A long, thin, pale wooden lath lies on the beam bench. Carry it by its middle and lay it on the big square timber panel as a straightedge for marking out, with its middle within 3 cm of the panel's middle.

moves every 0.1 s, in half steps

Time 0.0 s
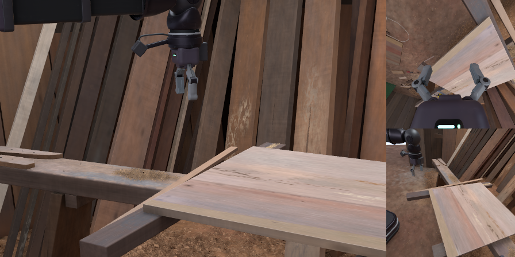C513 R498552546500600500468500595070e478503532

R500500500500500500486
R500500514500498500500
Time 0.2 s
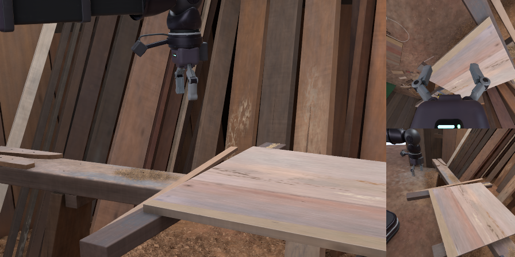C513 R498552546500600500468500595068e478503532

R497500537500492500500
R495500564500486500500
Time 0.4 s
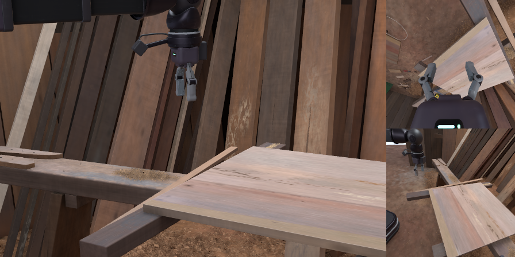C513 R498552551500600500464500593056e478503536

R494500589500482500500
R492500601500480500500
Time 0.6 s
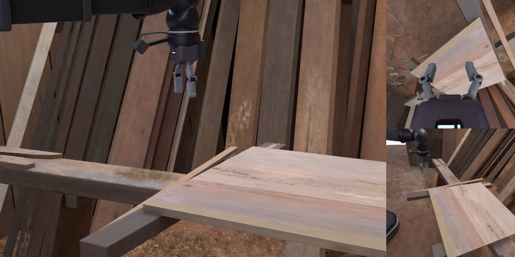C513 R497552562500600499458500591056e478503544

R492500604500480500500
R492500604500480500500
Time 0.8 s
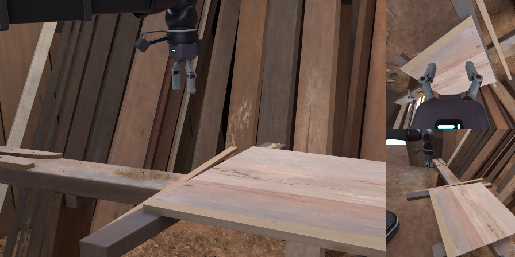C513 R496552571500600499452501588056e478503555

R493500603500480500500
R493500603503480501500
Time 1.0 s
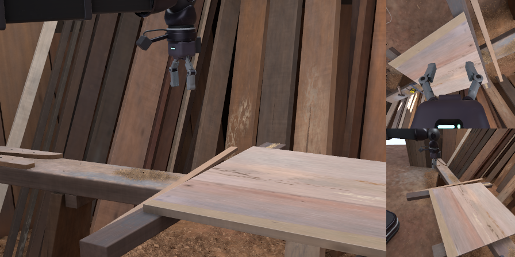C513 R495552585500600499444501583056e478503566

R493500603503478501500
R492500604500478500500
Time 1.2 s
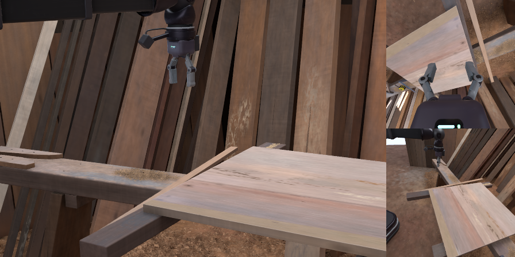C513 R495552597500600499437500578056e478503576

R492500604500480500500
R493500603500480500500
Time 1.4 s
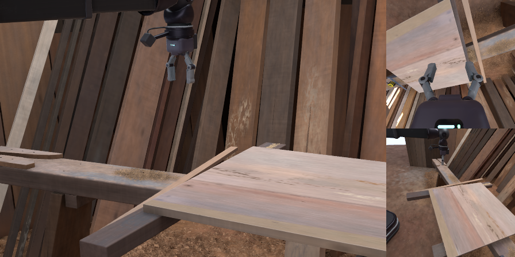C513 R494552608500600499431501573056e478503587

R493500603500478500500
R493500603501478502500
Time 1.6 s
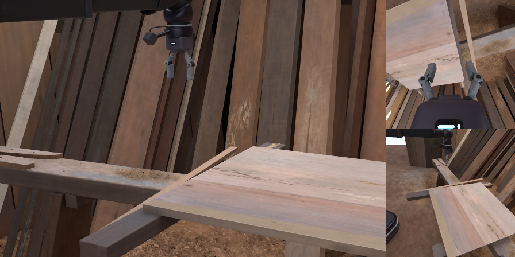C513 R493552620500600499425501566056e478503599

R492500604503480501500
R492500604502480499500
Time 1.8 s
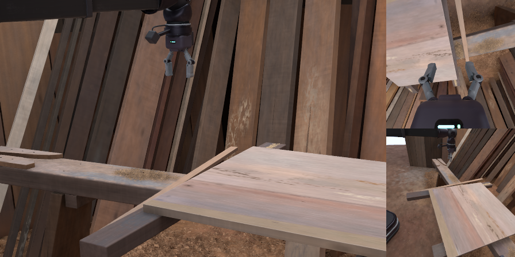C513 R492552632500600500420500560056e478503609

R492500601500480500500
R492500604500480500500
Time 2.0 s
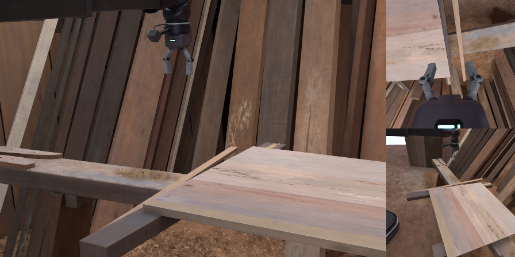C513 R491552643500600499416500554056e477503620

R493500603500480500500
R494500589500482500500
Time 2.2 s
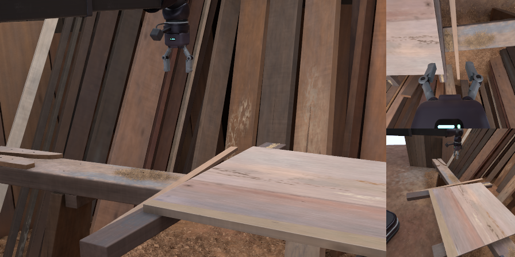C513 R490552652500600499413500549056e477503632

R495500567502486499500
R497500540503492501500
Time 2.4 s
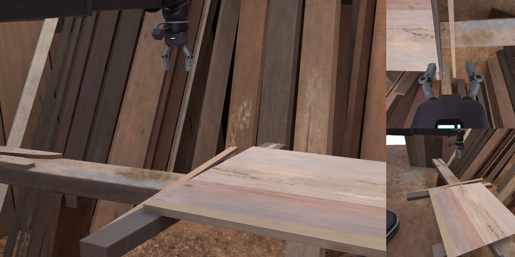C513 R490552661500600499410500543056e477503639

R500500514501496502500
hold
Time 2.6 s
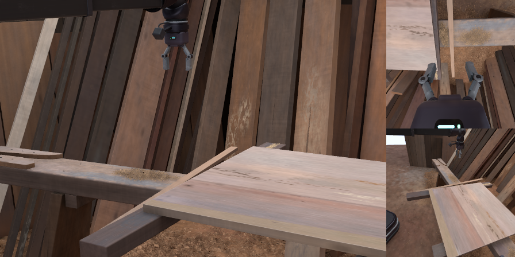C513 R490552662500600499409500542056e477503641

hold
hold
R500504500
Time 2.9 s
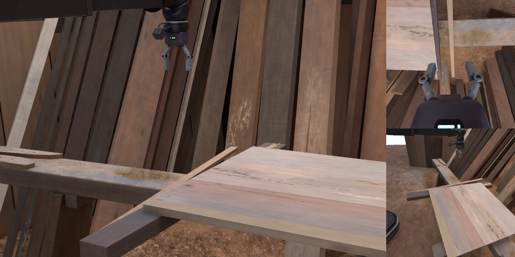C513 R490552662500600500409500542056e477503641

R500512500e498514501
R500522500e498522501
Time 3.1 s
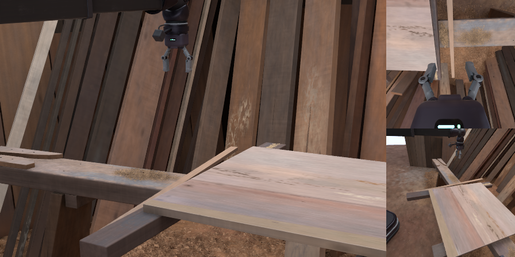C513 R490553662500600500409500542056e477505641

R500530500e500530500
R500538500e500536500
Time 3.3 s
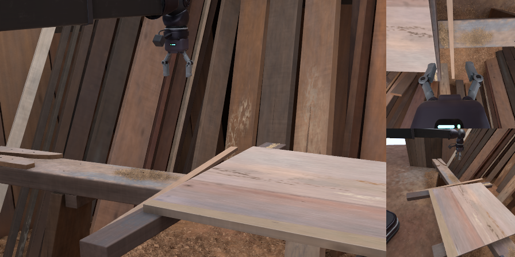C513 R490558662500600500409500542056e477508641

R500544500e500542500
R500552500e500544500
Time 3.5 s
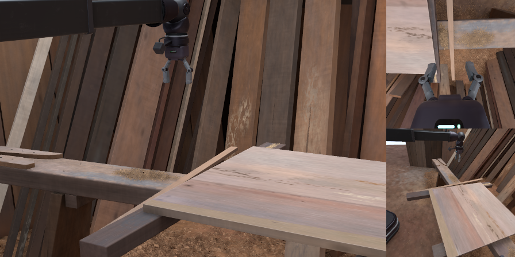C513 R490561662500600500409500542056e477513641

R502556499e500544500
R502556499e500542500
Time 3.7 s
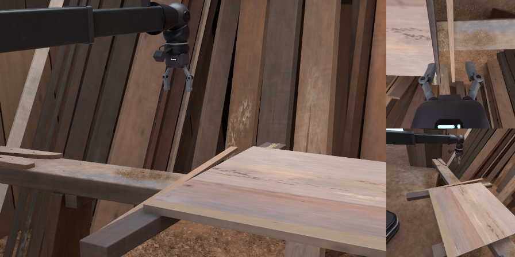C513 R490568662500600500409500542056e477518641

R500556500e498542501
R500554500e498542501
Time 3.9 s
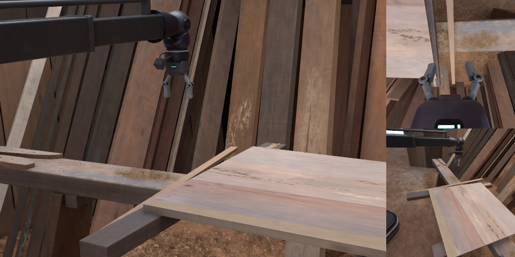C513 R490573662500600500409500542056e477523641

R500558500e498542501
R500556500e498542501
